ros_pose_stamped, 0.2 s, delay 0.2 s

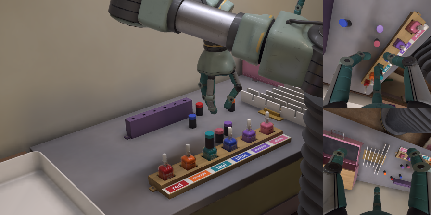R 433 -130 300, 0 0 -100, 0 100 0, 142, tips 0 -82 147, 71 41 147, -71 41 147. L 444 199 117, -1 0 -100, -30 -95 0, 35, tips 0 26 147, 22 -13 147, -22 -13 146. Base. Camera -531 749 616, 85 -34 -41, -40 -91 -6
right_pose: {position: {x: 0.4328, y: -0.1298, z: 0.3000}, orientation: {x: -0.001, y: -1.000, z: 0.000, w: 0.001}}
right_gripper: {position: 0.1421}
right_thumb: {thumb_x: 0.0000, thumb_y: -0.0818, thumb_z: 0.1467}
right_index: {index_x: 0.0707, index_y: 0.0408, index_z: 0.1467}
right_middle: {middle_x: -0.0707, middle_y: 0.0408, middle_z: 0.1467}
left_pose: {position: {x: 0.4440, y: 0.1985, z: 0.1170}, orientation: {x: -0.989, y: 0.150, z: 0.004, w: 0.002}}
left_gripper: {position: 0.0348}
left_thumb: {thumb_x: 0.0000, thumb_y: 0.0256, thumb_z: 0.1469}
left_index: {index_x: 0.0217, index_y: -0.0125, index_z: 0.1466}
left_middle: {middle_x: -0.0222, middle_y: -0.0126, middle_z: 0.1464}
base: {forward: 0.0000, left: 0.0000, turn_left: 0.000}

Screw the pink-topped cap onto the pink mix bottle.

right_pose: {position: {x: 0.4333, y: -0.1305, z: 0.2995}, orientation: {x: -0.001, y: -1.000, z: 0.000, w: 0.001}}
left_pose: {position: {x: 0.4572, y: 0.1857, z: 0.0637}, orientation: {x: -1.000, y: 0.027, z: 0.002, w: -0.001}}
left_gripper: {position: 0.0349}
left_index: {index_x: 0.0221, index_y: -0.0126, index_z: 0.1467}
left_middle: {middle_x: -0.0216, middle_y: -0.0126, middle_z: 0.1471}
